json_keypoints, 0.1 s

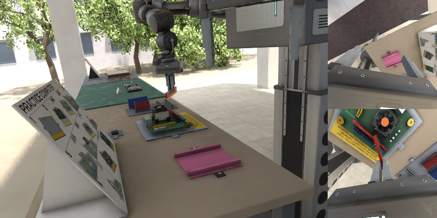R 356 -282 137, 0 -1 -100, 71 -70 1, 5. L 510 370 303, 0 0 -100, 69 -73 0, 110. Base. Camera 779 663 334, -36 -90 -26, -91 40 -11
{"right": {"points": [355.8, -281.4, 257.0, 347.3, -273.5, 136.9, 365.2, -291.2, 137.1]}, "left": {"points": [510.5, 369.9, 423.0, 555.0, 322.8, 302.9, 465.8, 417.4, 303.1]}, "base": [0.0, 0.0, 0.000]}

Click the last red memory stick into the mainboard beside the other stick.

{"right": {"points": [360.3, -244.0, 239.3, 351.6, -241.0, 119.3, 370.2, -248.5, 119.4]}, "left": {"points": [510.9, 370.2, 422.9, 555.3, 323.0, 302.8, 466.2, 417.6, 303.0]}}
